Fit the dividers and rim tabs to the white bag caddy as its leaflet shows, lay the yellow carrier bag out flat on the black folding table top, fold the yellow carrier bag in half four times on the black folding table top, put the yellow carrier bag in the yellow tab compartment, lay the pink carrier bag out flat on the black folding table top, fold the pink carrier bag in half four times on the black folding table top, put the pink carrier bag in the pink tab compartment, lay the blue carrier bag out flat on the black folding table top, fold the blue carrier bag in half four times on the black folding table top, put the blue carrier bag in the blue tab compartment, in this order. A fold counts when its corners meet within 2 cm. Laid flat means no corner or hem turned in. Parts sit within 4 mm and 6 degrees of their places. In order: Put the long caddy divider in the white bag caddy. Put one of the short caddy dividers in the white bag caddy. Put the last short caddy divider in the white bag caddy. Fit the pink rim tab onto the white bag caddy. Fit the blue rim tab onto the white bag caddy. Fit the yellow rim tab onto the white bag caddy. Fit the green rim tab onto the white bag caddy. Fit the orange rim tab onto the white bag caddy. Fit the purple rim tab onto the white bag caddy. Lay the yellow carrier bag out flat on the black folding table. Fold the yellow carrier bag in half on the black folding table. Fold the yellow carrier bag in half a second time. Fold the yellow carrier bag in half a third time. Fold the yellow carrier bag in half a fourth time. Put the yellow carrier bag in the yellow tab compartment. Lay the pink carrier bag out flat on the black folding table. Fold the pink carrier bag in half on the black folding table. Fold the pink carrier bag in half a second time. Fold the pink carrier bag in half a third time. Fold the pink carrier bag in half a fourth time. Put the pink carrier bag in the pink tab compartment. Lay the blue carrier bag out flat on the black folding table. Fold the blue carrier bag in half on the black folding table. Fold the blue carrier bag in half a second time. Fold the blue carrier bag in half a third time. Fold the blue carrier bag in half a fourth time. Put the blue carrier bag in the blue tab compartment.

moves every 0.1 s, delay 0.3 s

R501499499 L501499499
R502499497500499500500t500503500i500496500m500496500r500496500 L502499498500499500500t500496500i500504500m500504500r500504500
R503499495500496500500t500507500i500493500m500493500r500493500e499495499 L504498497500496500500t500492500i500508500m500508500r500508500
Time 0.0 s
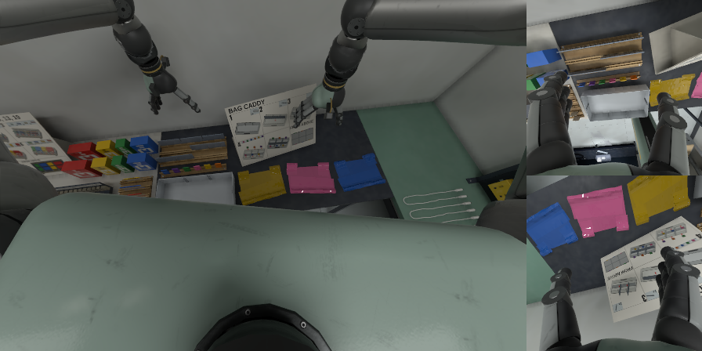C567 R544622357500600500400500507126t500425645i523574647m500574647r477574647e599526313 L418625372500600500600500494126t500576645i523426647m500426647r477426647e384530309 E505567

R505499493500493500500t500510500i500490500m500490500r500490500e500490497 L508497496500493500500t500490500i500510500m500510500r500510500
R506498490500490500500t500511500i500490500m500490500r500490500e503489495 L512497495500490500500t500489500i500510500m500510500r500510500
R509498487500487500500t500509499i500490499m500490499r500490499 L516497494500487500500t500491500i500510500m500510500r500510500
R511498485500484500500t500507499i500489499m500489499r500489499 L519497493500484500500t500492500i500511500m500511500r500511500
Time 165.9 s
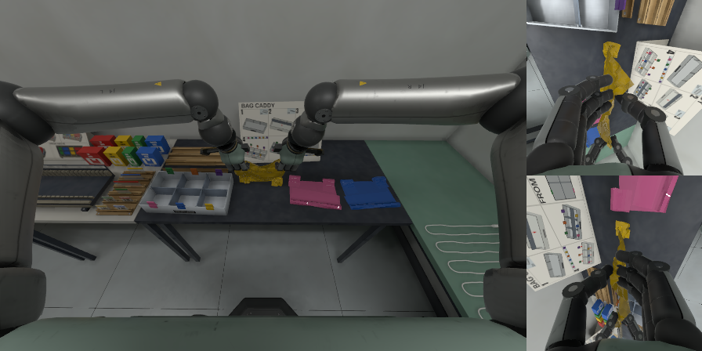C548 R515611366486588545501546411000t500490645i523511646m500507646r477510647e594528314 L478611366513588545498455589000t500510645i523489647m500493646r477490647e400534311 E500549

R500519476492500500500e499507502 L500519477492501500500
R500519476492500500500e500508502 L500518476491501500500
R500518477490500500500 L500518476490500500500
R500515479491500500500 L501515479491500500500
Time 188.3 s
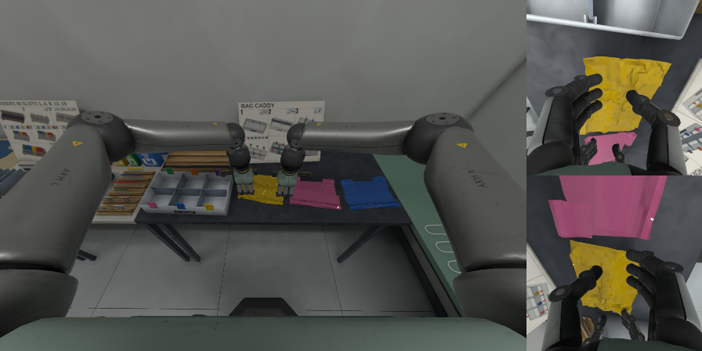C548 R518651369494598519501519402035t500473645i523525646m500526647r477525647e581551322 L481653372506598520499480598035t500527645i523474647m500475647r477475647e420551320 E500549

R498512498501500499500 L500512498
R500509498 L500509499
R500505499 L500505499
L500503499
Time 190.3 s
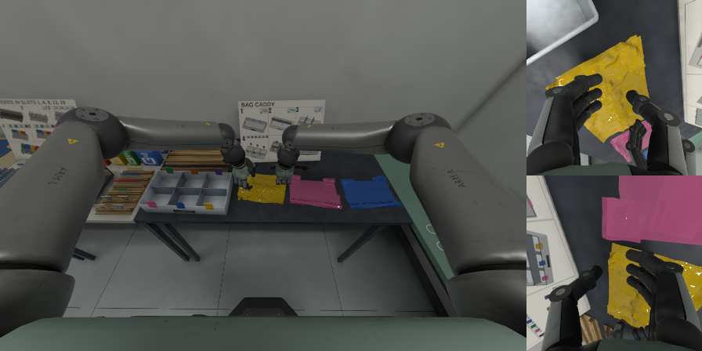C548 R519653388500592540502540408035t500473645i523525646m500525647r477526647e574552323 L482653381519595524551469580035t500527645i523474647m500474647r477474647e418549319 E500549

R500514498 L503499508504518497500
R500508499 L503499506503518497500
R500503499 L501500504503517498500
L501500503503514498500
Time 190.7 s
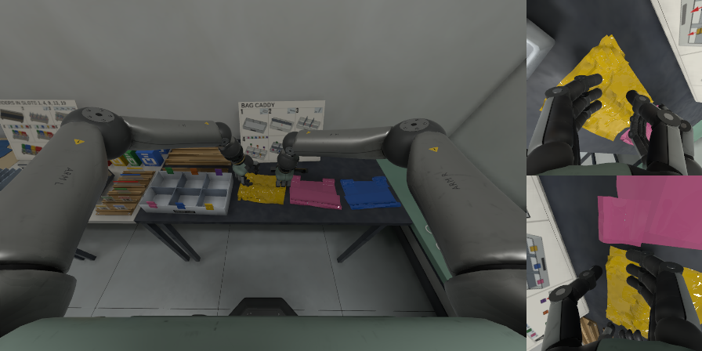C548 R519659389500591542502542409035t500473645i523525646m500525647r477526647e574556323 L484654387529593522572464559036t500527645i523474647m500474647r477474647e420550320 E500549

L500502501502511499500
Ri500501501 L500506500501507499500
Rm500503501r500503502 L500509499501504499500
Ri500502501 L500513498500503499500
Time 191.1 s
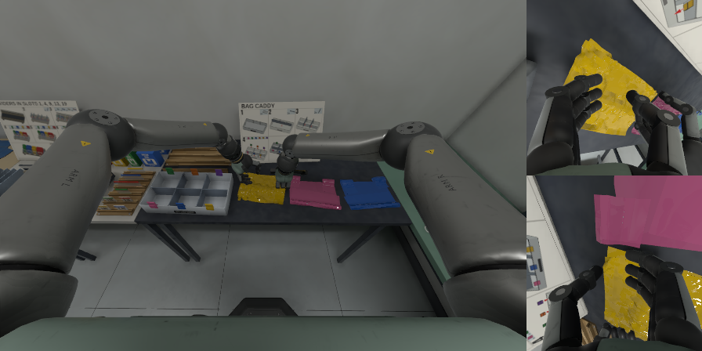C548 R519660389500591542502542409033t500473645i523525646m500524646r477524646e574557323 L485655389537591517583459539036t500527645i523474647m500474647r477474647e421550320 E500549

Rr500504502 L500513498500503499500
Rm500504501 L500508499
Rr500505501
Rr500505501
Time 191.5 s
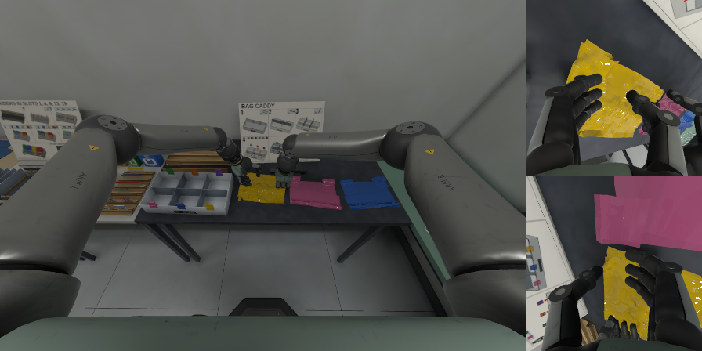C548 R519659389500591542502542409034t500473645i523524646m500524646r477523646e574557324 L485660389539591515585458532035t500527645i523474647m500474647r477474647e422553321 E500549

Ri500503501m500504501r500506501 L500503499
Lm500498501r500498501
hold
Li500497501m500497501
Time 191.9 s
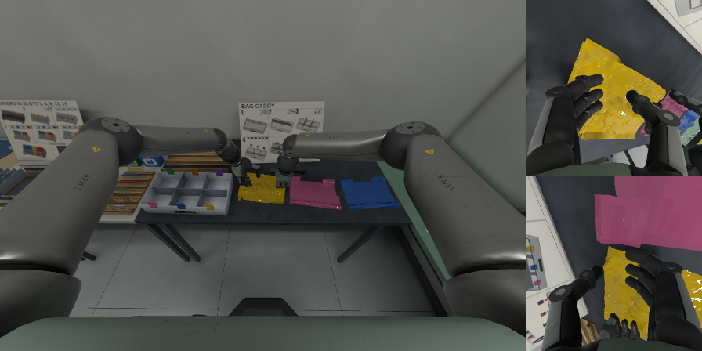C548 R519659390500591542502542409034t500473645i523525647m500524646r477524646e573557324 L485660389540591515585458532034t500527645i523476646m500476646r477476646e422554321 E500549

Rr500506502 Lr500497501
Rm500504502 Lm500496501
R500500498 L500499499i500496501r500496501
R501496498m500505501r500507501 L500493499
R501494498500499501500 L501489499500499500500m500496501r500497501
R500492498500499503500i500499499m500502500 L502489500500497500500i500500501m500499500r500500501
R500492498499497506500m500498499r500498499 L508492502500493500500i500501500m500501500r500501500
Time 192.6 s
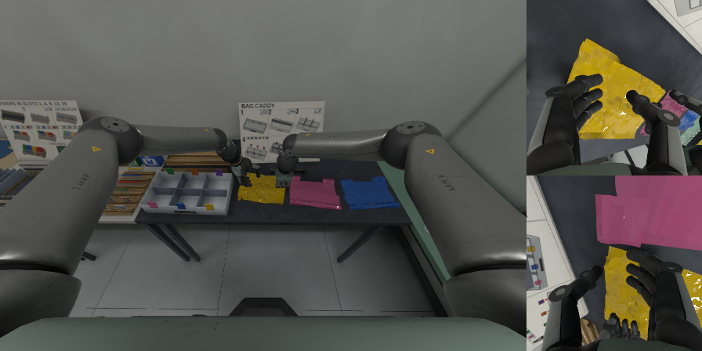C548 R519659389500591542502542409035t500473645i523527647m500526647r477526647e573557323 L485660389540591515585458532035t500527645i523474647m500474647r477474647e422554321 E500549

R502494498498496510500m500496499r500496499 L519496505500490500500i500502499r500502499
R503496498498495512500r500495499 L526498509500488500500i500502499m500502499
R502498497498494513500 L527498511500487500500m500502500
R501498498498495511500 L521498508501489500500m500501500
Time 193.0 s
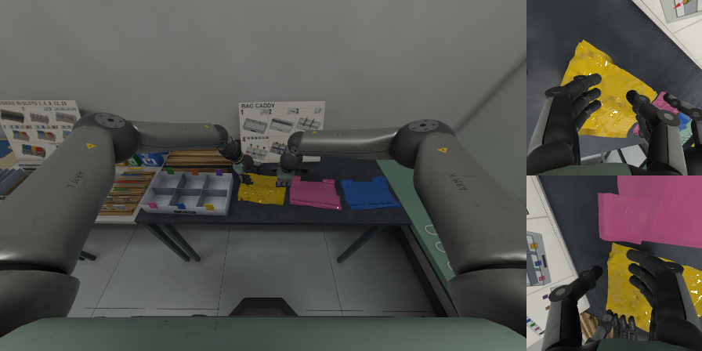C548 R519657389495591541502542409038t500473645i523526647m500529647r477530647e578555322 L487656389539591517583458536037t500527645i523473647m500472647r477473647e422552320 E500549

R500499498498497507500 L510500503501493500500
R499501499499498504500 L502502500500496500500
R498503499 L499505499
R499505499 L500508499
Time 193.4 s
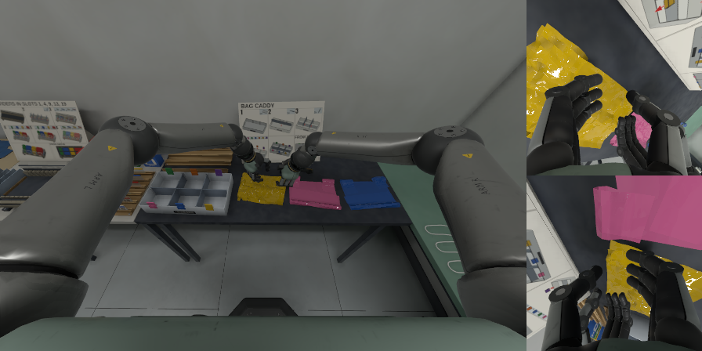C548 R519656388476590537502539408035t500473645i523526646m500526647r477526646e588556319 L497656394535591523575458550035t500527645i523475646m500474647r477475646e430555322 E500549

R499507499 L500509499
R499506499 L500507499
L499504498
R500502499 L499502498
